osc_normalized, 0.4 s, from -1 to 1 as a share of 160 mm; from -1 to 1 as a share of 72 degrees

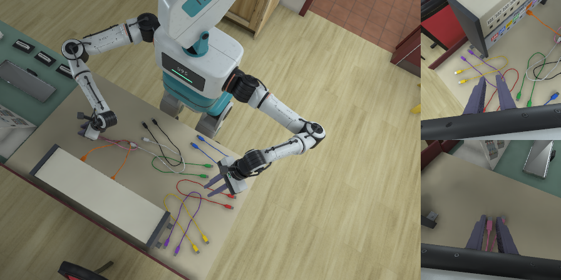R 501 -300 839, 22 -58 -79, -94 -35 0, 24. L 445 344 1031, 42 -27 -87, -55 -84 -1, 24. Base. Camera 710 347 2099, -38 -10 -92, -54 83 13

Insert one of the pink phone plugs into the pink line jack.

[0.055, -0.140, -0.064, -0.001, 0.000, 0.006, 0.68, 0.000, 0.000, 0.000, 0.000, 0.000, 0.000, 0.62, 0.000, 0.000, 0.000]
